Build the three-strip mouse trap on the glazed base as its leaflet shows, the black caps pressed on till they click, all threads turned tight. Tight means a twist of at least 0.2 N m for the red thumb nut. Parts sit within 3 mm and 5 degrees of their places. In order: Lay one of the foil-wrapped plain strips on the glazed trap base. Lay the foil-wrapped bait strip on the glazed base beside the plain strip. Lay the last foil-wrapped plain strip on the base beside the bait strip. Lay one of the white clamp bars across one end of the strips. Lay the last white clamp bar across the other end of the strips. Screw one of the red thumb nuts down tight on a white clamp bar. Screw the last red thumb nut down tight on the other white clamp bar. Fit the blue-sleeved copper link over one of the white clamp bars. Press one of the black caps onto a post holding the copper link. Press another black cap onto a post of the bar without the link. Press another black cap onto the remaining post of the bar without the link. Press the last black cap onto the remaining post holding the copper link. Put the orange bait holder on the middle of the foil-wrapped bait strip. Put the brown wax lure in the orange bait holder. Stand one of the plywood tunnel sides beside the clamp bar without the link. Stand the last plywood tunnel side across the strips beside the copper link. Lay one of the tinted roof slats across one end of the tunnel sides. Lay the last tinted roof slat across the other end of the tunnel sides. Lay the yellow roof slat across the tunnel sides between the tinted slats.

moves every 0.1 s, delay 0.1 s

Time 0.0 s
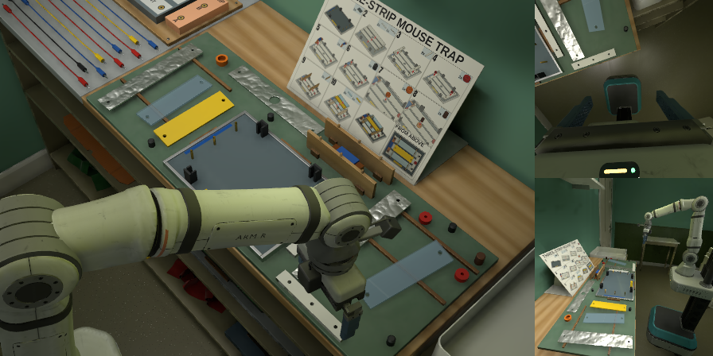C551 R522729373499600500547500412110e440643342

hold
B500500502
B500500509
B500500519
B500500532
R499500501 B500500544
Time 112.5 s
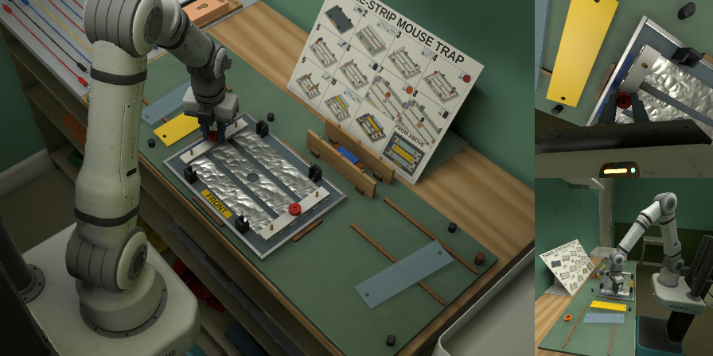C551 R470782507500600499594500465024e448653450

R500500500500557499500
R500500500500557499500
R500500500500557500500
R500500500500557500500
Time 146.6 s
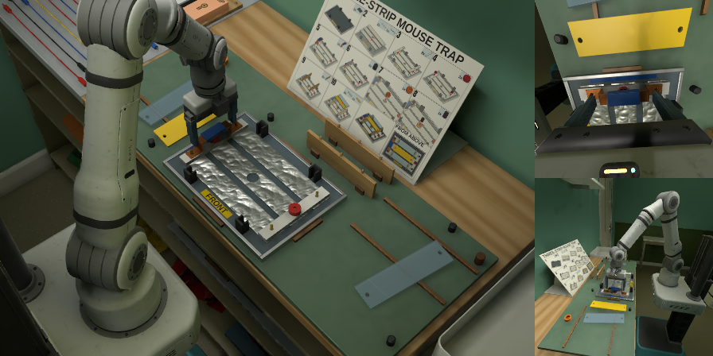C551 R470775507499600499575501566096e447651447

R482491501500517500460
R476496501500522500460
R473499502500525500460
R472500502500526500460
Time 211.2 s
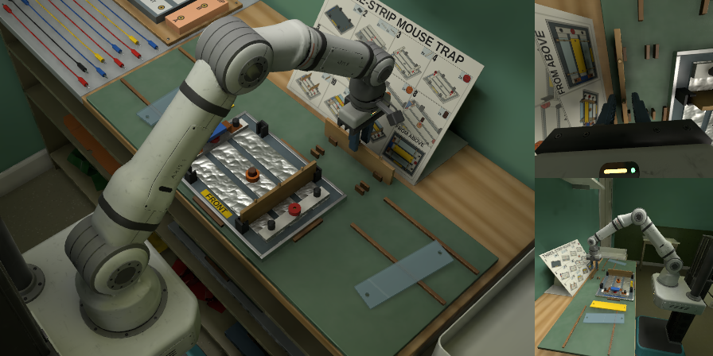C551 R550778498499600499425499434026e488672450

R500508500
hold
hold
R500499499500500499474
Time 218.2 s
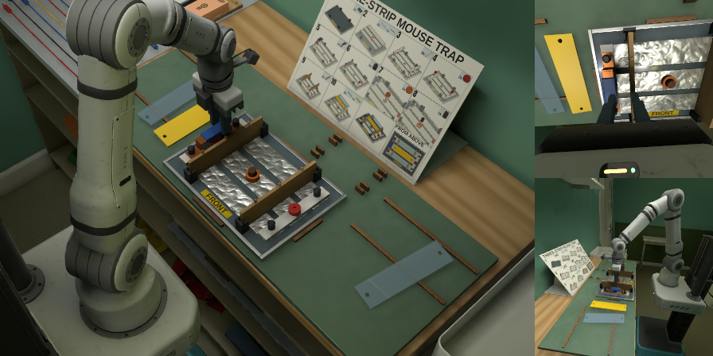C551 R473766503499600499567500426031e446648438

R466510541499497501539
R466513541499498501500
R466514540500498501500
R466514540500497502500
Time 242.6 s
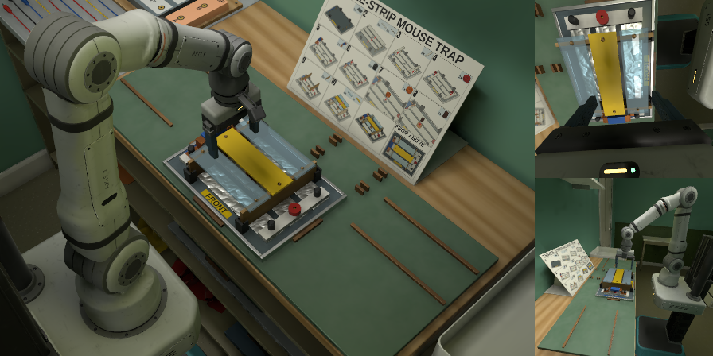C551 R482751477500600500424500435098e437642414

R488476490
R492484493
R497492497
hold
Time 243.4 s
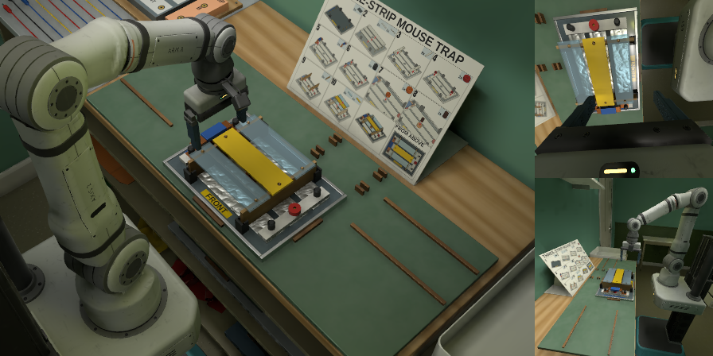C551 R476740472500600500424500435100e430642403

hold
hold
hold
hold
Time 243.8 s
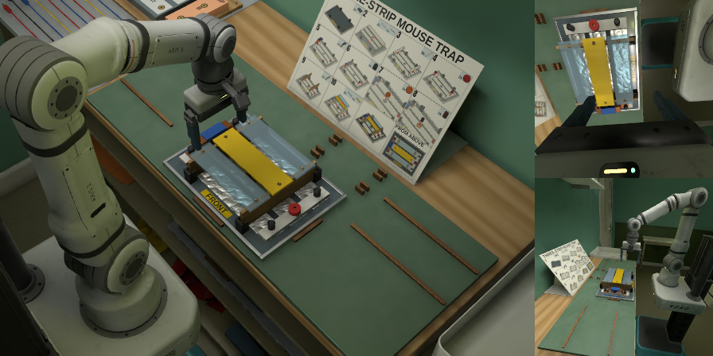C551 R476740472500600500424500435100e430642403

hold
hold
hold
hold
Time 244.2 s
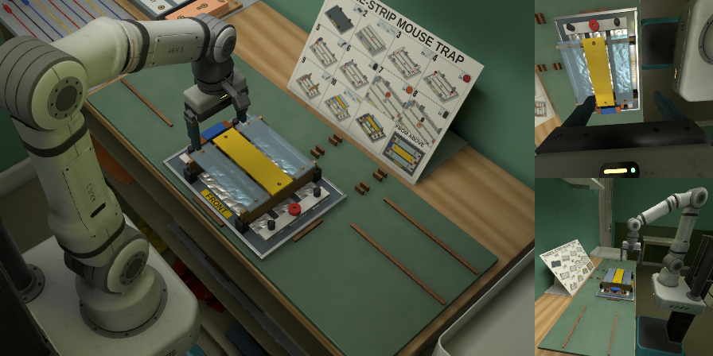C551 R476740472500600500424500435100e430642403

done
